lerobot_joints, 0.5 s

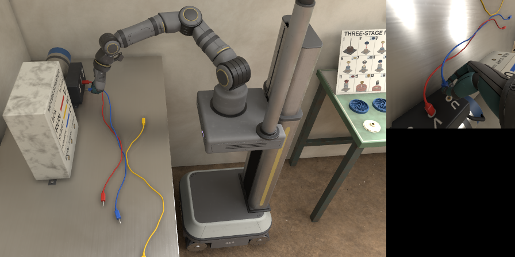R joints 61 64 78 87 -61 53 -90, 595 -93 57, 56 -40 -72, -3 86 -50, 2, tips 13 28 104, 14 48 105, 5 38 53. Torso joints 556. Base. Camera 357 981 943, -11 -68 -73, -99 12 4
{"j1.pos": 60.7, "j2.pos": 64.0, "j3.pos": 78.4, "j4.pos": 87.2, "j5.pos": -61.2, "j6.pos": 52.7, "j7.pos": -89.9, "grip.pos": 2, "thumb_x.pos": 13.2, "thumb_y.pos": 28.4, "thumb_z.pos": 104.2, "index_x.pos": 14.3, "index_y.pos": 47.7, "index_z.pos": 105.3, "middle_x.pos": 5.4, "middle_y.pos": 37.7, "middle_z.pos": 52.7, "t1.pos": 556.1, "forward.pos": 0.0, "left.pos": 0.0, "turn_left.pos": 0.0}

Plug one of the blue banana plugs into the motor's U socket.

{"j1.pos": 58.3, "j2.pos": 65.9, "j3.pos": 78.4, "j4.pos": 83.4, "j5.pos": -62.1, "j6.pos": 53.4, "j7.pos": -90.8, "grip.pos": 0, "thumb_x.pos": 16.7, "thumb_y.pos": 52.2, "thumb_z.pos": 94.2, "index_x.pos": 17.4, "index_y.pos": 25.5, "index_z.pos": 94.2, "middle_x.pos": 5.4, "middle_y.pos": 37.7, "middle_z.pos": 52.6, "t1.pos": 555.6, "forward.pos": 0.2, "left.pos": 0.0, "turn_left.pos": 0.0}
